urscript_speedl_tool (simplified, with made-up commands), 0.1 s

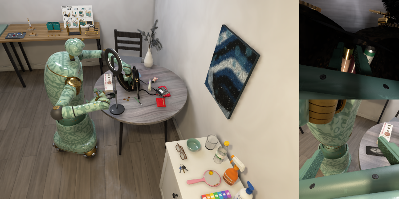R -370 1011 1118, -54 37 76, 70 -30 65, 110. L -124 1284 1624, 19 98 5, 96 -19 20, 23. Base. Camera 1306, 3 68 74, 100 -5 0

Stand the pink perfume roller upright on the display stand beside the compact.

right: speedl(in_tool([0.000, 0.000, 0.000, 0.00, 0.00, 0.00]), a=5)
right: rq_move(0)
left: speedl(in_tool([0.000, 0.000, 0.000, 0.00, 0.00, 0.00]), a=5)
left: rq_move(219)
set_base([0.000, 0.000, 0.00])
